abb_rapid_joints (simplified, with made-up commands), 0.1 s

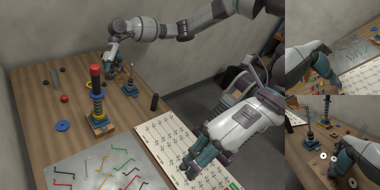R joints 2 42 21 100 80 -75 -28, 497 -498 9, -10 32 -94, 92 40 4, 19, tips 24 30 133, 25 85 135, 8 54 93. L joints 65 47 -49 132 41 -99 62, 584 143 256, 0 0 -100, -100 0 0, 119, tips 21 13 152, 30 -130 154, 6 -130 154. Torso joints 539. Base. Camera 874 216 644, -46 -56 -69, -83 55 11
T_ROB_R: MoveAbsJ [2.0,42.0,21.2,99.6,79.7,-75.3,-27.6], v10, fine, tool0;
T_ROB_R: g_MoveTo 19.0;
T_ROB_R: Set_thumb [24.2,30.4,133.4];
T_ROB_R: Set_index [25.3,85.5,134.8];
T_ROB_R: Set_middle [8.2,54.2,92.8];
T_ROB_L: MoveAbsJ [65.0,46.9,-49.2,131.8,41.3,-99.5,62.1], v10, fine, tool0;
T_ROB_L: g_MoveTo 119.0;
T_ROB_L: Set_thumb [21.3,13.5,151.9];
T_ROB_L: Set_index [29.9,-129.6,153.6];
T_ROB_L: Set_middle [5.8,-130.1,154.5];
Set_torso [539.3];
Set_base [0.0,0.0,0.0];

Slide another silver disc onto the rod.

T_ROB_R: g_MoveTo 15.6;
T_ROB_R: Set_thumb [24.2,33.9,133.4];
T_ROB_R: Set_index [25.8,83.0,135.8];
T_ROB_R: Set_middle [8.1,54.2,92.3];
Set_base [0.0,-0.1,0.0];
